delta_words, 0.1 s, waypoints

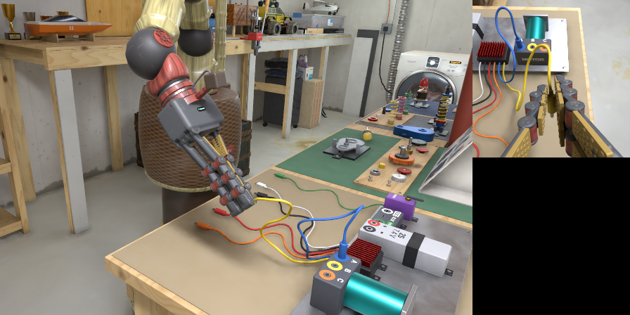R 19 262 522, 56 72 -41, -55 -4 -83, 10. Base. Camera 418, 1 35 94, 100 -4 0

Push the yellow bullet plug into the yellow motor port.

R right 86 up 26 near 32 tipnear 12 tipright 18 close 10 B500501500
